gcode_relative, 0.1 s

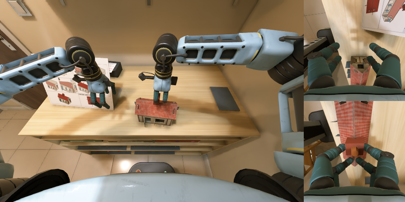R 416 -41 182, 0 -1 -100, 99 -15 0, 33, tips 19 -24 131, 19 25 131, -19 11 127, -19 -10 127. L 414 209 175, 0 0 -100, 99 -12 0, 67, tips 18 42 131, 19 -42 131, -19 -42 131, -19 42 131. Base. Head 0 54. Camera 127 1 552, 59 0 -81, 0 -100 0

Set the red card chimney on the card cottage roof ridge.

T1 G91 G1 X0.2 Y0.2 Z-3.3 A0.0 B0.0 C0.0 S17.9
T2 G91 G1 X0.0 Y0.0 Z0.0 A0.0 B0.0 C0.0 S67.8
